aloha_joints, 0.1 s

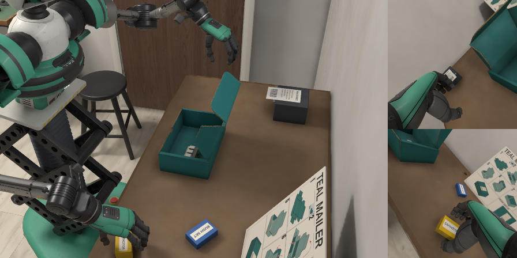R joints 54 87 -60 102 97 -42 -19, 491 -397 33, -1 0 -100, 89 46 -1, 68, tips 15 5 124, 21 88 126, 4 88 125, -13 89 122, -27 89 109. L joints 44 58 -19 117 56 -79 25, 539 270 186, 13 -3 -99, -98 17 -14, 50, tips 15 -14 125, 21 -80 125, 4 -80 125, -13 -80 122, -27 -82 109. Torso joints 226. Base. Camera 870 -901 861, -27 73 -63, 94 33 -2
[0.773, 1.019, -0.324, 2.048, 0.969, -1.379, 0.436, 0.52, 0.015, -0.014, 0.125, 0.021, -0.080, 0.125, 0.004, -0.080, 0.125, -0.013, -0.080, 0.122, -0.027, -0.082, 0.109, 0.948, 1.519, -1.043, 1.777, 1.692, -0.732, -0.333, 0.71, 0.015, 0.005, 0.124, 0.021, 0.088, 0.126, 0.004, 0.088, 0.125, -0.013, 0.089, 0.122, -0.027, 0.089, 0.109, 0.226, 0.000, 0.000, 0.000]

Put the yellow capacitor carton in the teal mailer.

[0.773, 1.019, -0.324, 2.048, 0.969, -1.379, 0.436, 0.53, 0.015, -0.014, 0.124, 0.021, -0.080, 0.125, 0.004, -0.080, 0.125, -0.013, -0.080, 0.122, -0.028, -0.082, 0.109, 0.925, 1.509, -1.058, 1.765, 1.686, -0.697, -0.344, 0.71, 0.015, 0.005, 0.124, 0.021, 0.089, 0.126, 0.004, 0.089, 0.125, -0.013, 0.088, 0.122, -0.027, 0.091, 0.109, 0.226, 0.000, 0.000, 0.000]
